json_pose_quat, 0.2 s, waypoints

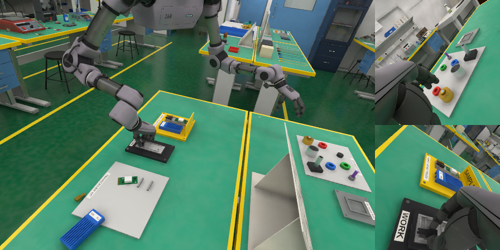R 209 -282 36, 0 0 -100, -13 99 0, 2, tips 14 33 125, 21 56 125, 5 45 63, -12 43 55, -28 40 51. L 545 388 127, 25 6 -97, -97 8 -24, 96, tips 15 12 123, 26 -105 124, 5 -106 125, -16 -106 122, -40 -102 103. Base. Camera 816 -712 641, -54 63 -56, 70 70 11
{"right": {"position": [0.209, -0.282, 0.036], "rotation": [0.001, 0.066, -0.998, -0.002], "gripper": 0.002, "thumb": [0.014, 0.033, 0.125], "index": [0.021, 0.056, 0.125], "middle": [0.005, 0.045, 0.063], "ring": [-0.012, 0.043, 0.055], "little": [-0.028, 0.040, 0.051]}, "left": {"position": [0.545, 0.388, 0.127], "rotation": [0.113, -0.674, 0.727, -0.064], "gripper": 0.096, "thumb": [0.015, 0.012, 0.123], "index": [0.026, -0.105, 0.124], "middle": [0.005, -0.106, 0.125], "ring": [-0.016, -0.106, 0.122], "little": [-0.040, -0.102, 0.103]}, "base": [0.000, 0.000, 0.000]}

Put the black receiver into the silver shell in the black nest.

{"right": {"position": [0.209, -0.282, 0.038], "rotation": [0.001, 0.068, -0.998, -0.002], "gripper": 0.009, "thumb": [0.015, 0.028, 0.125], "index": [0.022, 0.063, 0.126], "middle": [0.005, 0.045, 0.064], "ring": [-0.012, 0.042, 0.056]}, "left": {"position": [0.546, 0.388, 0.128], "rotation": [0.112, -0.675, 0.727, -0.063]}}
